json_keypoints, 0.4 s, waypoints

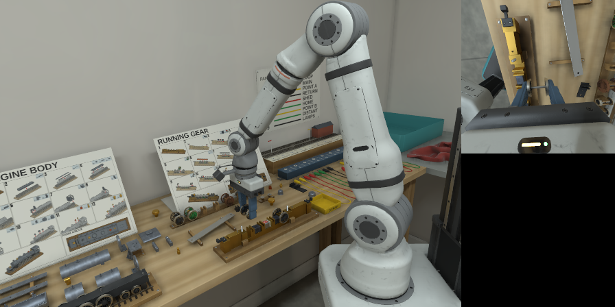R 360 -207 935, 0 0 -100, 63 -78 0, 38. Base. Camera 289 590 1403, 13 -94 -33, -99 -11 -9
{"arm": {"points": [359.0, -206.3, 1054.7, 341.4, -184.1, 934.6, 377.7, -229.0, 934.9]}, "base": [0.0, 0.0, 0.000]}

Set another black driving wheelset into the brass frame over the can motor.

{"arm": {"points": [323.7, -183.3, 1053.2, 308.6, -164.5, 933.2, 338.3, -201.9, 933.1]}, "base": [0.9, 0.0, 0.000]}
